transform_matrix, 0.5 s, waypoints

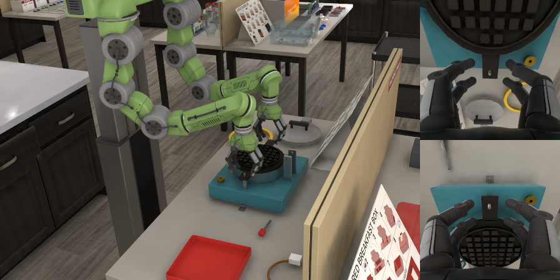R 444 -86 147, 0 0 -100, -100 -1 0, 51, tips 19 -33 146, 18 33 146, -18 34 146, -18 -34 146. L 445 165 146, 0 -1 -100, -100 -1 0, 50, tips 18 33 147, 18 -33 147, -18 -33 146, -18 32 147. Base. Camera 1061 -1465 1092, -42 77 -48, 89 44 -7
right matrix: 0.013 -1.000 0.003 0.444 -1.000 -0.013 -0.002 -0.086 0.002 -0.003 -1.000 0.147; gripper: 0.051; thumb: 0.019 -0.033 0.146; index: 0.018 0.033 0.146; middle: -0.018 0.034 0.146; ring: -0.018 -0.034 0.146
left matrix: 0.005 -1.000 0.003 0.445 -1.000 -0.005 -0.008 0.165 0.008 -0.003 -1.000 0.146; gripper: 0.050; thumb: 0.018 0.033 0.147; index: 0.018 -0.033 0.147; middle: -0.018 -0.033 0.146; ring: -0.018 0.032 0.147
base: 0.000 0.000 0.000

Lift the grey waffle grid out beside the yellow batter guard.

right matrix: 0.013 -1.000 0.003 0.443 -1.000 -0.013 0.000 -0.085 0.000 -0.003 -1.000 0.125; thumb: 0.019 -0.034 0.146; middle: -0.018 0.033 0.146; ring: -0.018 -0.033 0.146
left matrix: 0.004 -1.000 -0.002 0.445 -1.000 -0.004 0.000 0.165 -0.001 0.002 -1.000 0.125; gripper: 0.051; thumb: 0.018 0.033 0.146; index: 0.018 -0.033 0.146; middle: -0.018 -0.032 0.147
base: 0.001 -0.001 0.000
